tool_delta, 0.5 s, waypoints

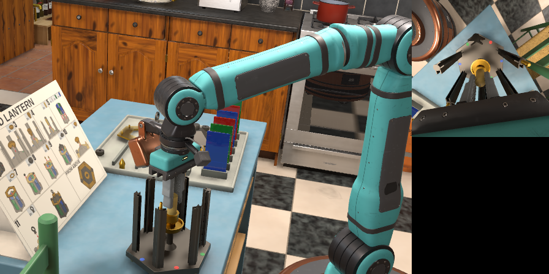R -21 583 1004, 0 100 0, -60 0 -80, 20. Camera 731, 3 39 92, 100 -8 0

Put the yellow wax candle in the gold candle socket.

R500500511500500500480
